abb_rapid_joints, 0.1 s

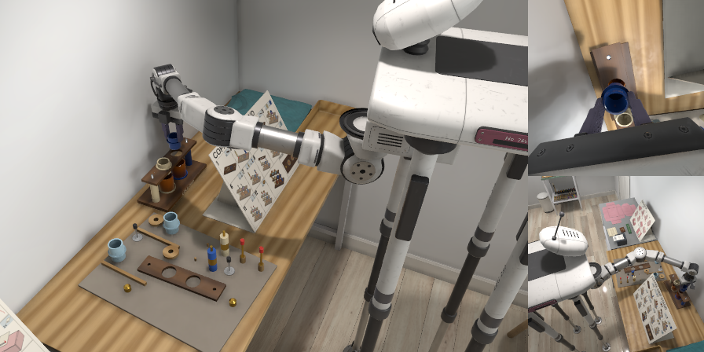R joints -11 99 101 60 76 85 51, 865 -203 186, -1 -1 -100, -99 14 1, 40. Torso joints 685. Base. Camera 217 1004 1126, 20 -74 -64, -96 -28 1
MoveAbsJ [-11.4,98.6,100.9,59.5,76.1,85.3,51.3], vmax, fine, tool0;
g_MoveTo 40.5;
Set_torso [684.7];
Set_base [0.0,0.0,0.0];

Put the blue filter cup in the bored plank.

MoveAbsJ [-11.5,98.4,101.1,59.8,76.2,85.0,51.1], vmax, fine, tool0;
g_MoveTo 35.5;
